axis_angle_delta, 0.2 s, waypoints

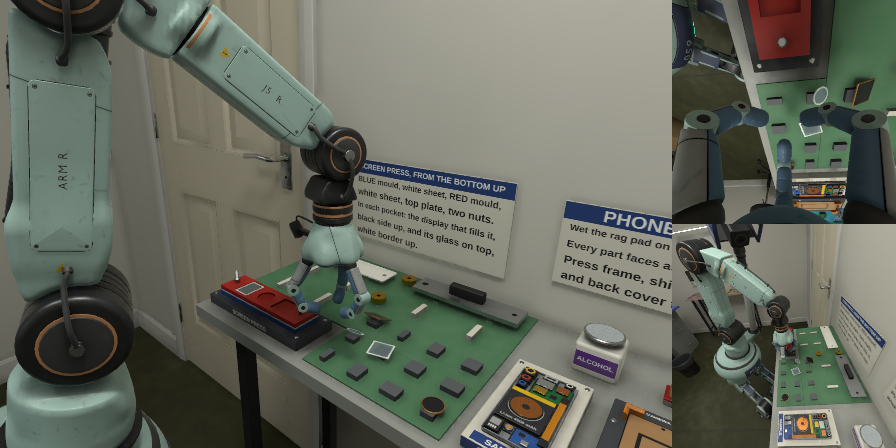R 303 49 67, -1 -3 -100, 100 -5 -1, 38, tips 0 -27 132, 24 14 132, -23 14 133. Base. Camera 147 -530 422, 25 91 -33, 96 -27 0

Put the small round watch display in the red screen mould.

position: 3.2 -5.6 -0.2; rotation: 0.01 -0.13 -0.99 8.3; gripper: 3.8; thumb: 0.0 -0.1 0.0; index: 0.0 0.0 0.0; middle: 0.0 0.0 0.0
